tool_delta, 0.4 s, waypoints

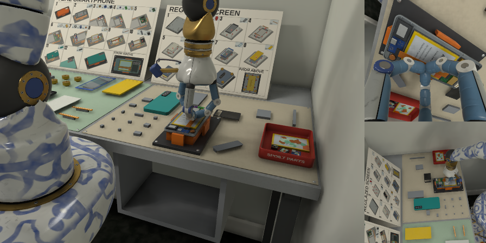R 37 278 619, 0 100 0, 35 0 94, 1, tips 0 -9 133, 7 4 133, -8 4 133. Base. Camera 324, 1 42 91, 100 -3 0

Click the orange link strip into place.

R500500502500500500499t500505498i494496497m506497497 B500500500
